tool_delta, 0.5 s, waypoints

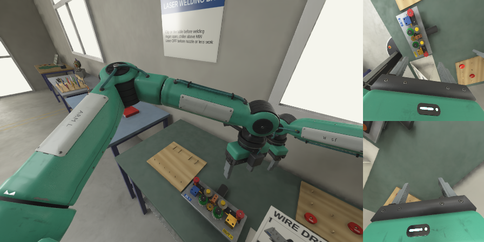R 392 497 416, 0 100 0, -11 0 99, 78. L 191 379 274, 0 100 0, 96 0 29, 80. Base. Camera 688, 0 55 84, 100 0 0

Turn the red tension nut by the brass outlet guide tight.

done
